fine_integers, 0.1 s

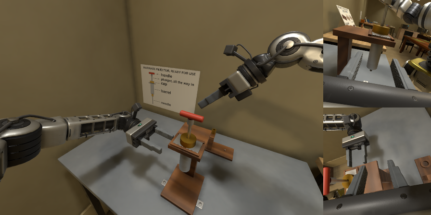R 482 -141 332, 28 64 -72, 82 -55 -17, 43. L 429 -12 213, -59 -81 0, -81 59 0, 59. Base. Camera 131 -1 506, 88 -1 -48, -1 -100 0
48168,-14058,33238,-22771,-11175,-7778,4298,42948,-1243,21277,7356,-14425,7345,5870,0,0,0

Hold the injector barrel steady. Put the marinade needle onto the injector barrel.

51142,-16349,28756,-22105,-9352,-10429,4298,41649,-3145,19177,7222,-14472,7211,5870,-26,-5,0
